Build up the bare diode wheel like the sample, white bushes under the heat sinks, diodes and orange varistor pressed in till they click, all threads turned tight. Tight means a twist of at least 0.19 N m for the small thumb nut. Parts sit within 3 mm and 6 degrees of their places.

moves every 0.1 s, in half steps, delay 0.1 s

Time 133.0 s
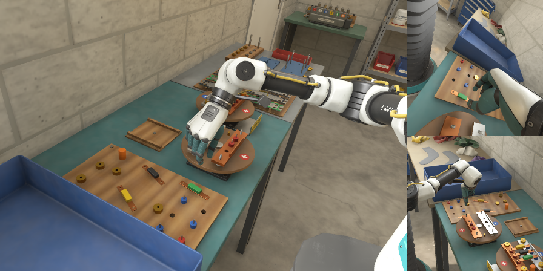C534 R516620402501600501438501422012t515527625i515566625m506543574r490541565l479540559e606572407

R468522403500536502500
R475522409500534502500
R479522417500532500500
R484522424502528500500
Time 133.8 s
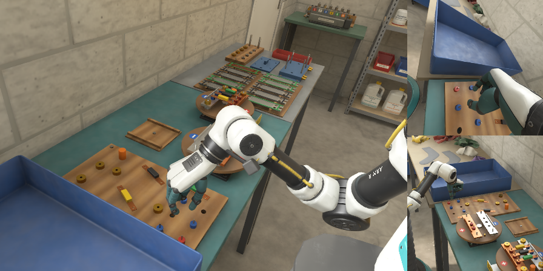C534 R506630367500600499410500457012t515527625i515566625m506543574r490540566l478539559e595618364

R499530464502512500500
R499522484
R499514494500502500500
R498506498
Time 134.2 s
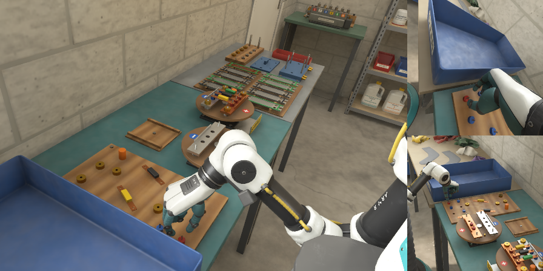C534 R505637359500600500406500466012t515527625i515566625m506543574r490540566l478539559e591624341

hold
R498498498
R500498498
hold
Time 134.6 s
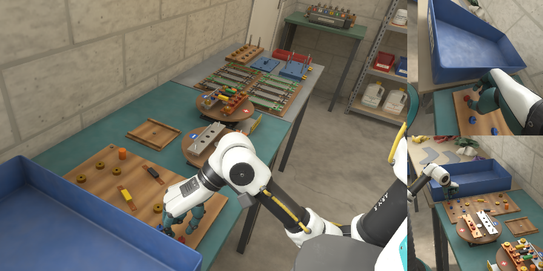C534 R505638359500600500406500467012t515527625i515566625m506543574r490540566l478539559e591624341

hold
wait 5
R498500498
hold
hold
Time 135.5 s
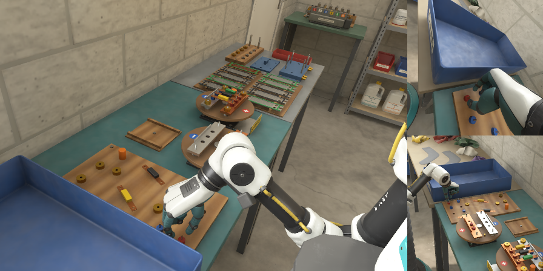C534 R505638359500600500406500467012t515527625i515566625m506543574r490540566l478539559e592624341

R500500498
R504510497
R507520496
R507522496
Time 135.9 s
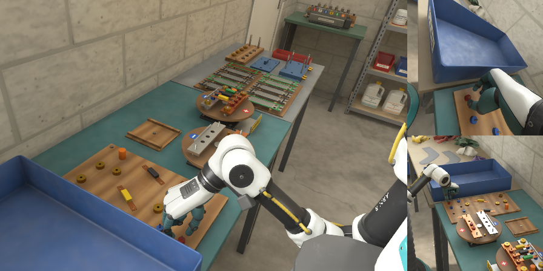C534 R505640359500600500406500466012t515527625i515566625m506543574r490540566l478539559e592624341

R504518497
R500512498
R498508498
hold
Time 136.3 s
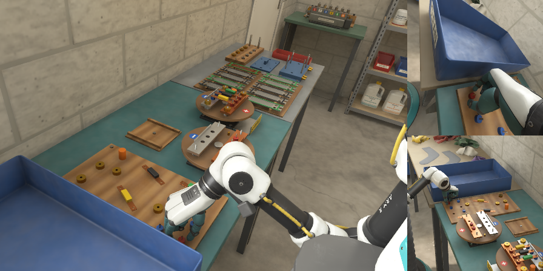C534 R506644359500600500406500467012t515527625i515566625m506543574r490540566l478539559e595624340

hold
hold
Rt500506499i500496500
hold
Rt500505500i500495500
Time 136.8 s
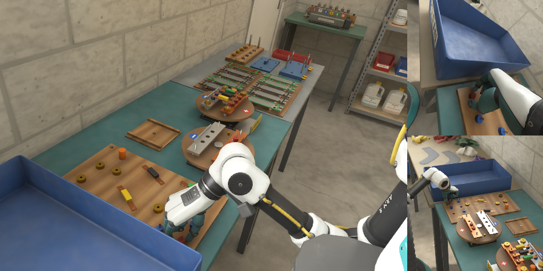C534 R506644359500600500406500467008t515530624i515564625m506543574r490540566l478539559e595624339

Rt500503500i500495500
Rt500498500i501495500
Rt500503499i500496499
Rt501511497i501491497m500500498r500500498l501500498
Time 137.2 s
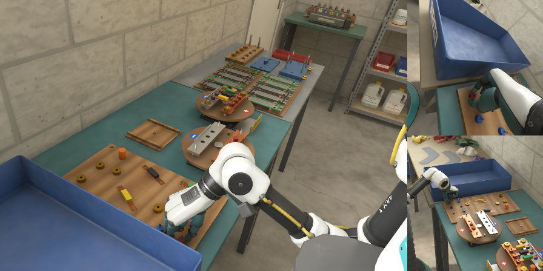C534 R506644359500600500406500467006t515531625i516560626m506543574r490540566l478539559e595624339

Rt502519494i502486494m500500497r500500497
Rt502520493i503484493m500500497r500500497l501500497
Ri503483493m500500497r500500497
Ri503483494m500500497r500500497l501500498
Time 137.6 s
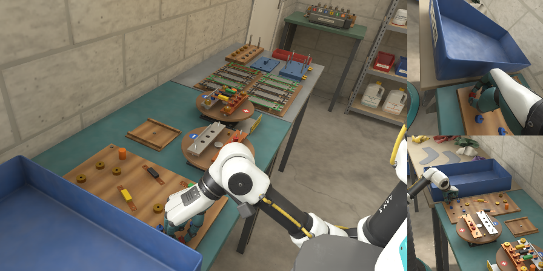C534 R506644359500600500406500467003t515534624i516560625m506544572r490540563l479539557e595624339

Rm500500497r500500497l500500498
Rm500500497r500500497l500500498
R500492498
R500480498m500500497r500501497l500501498
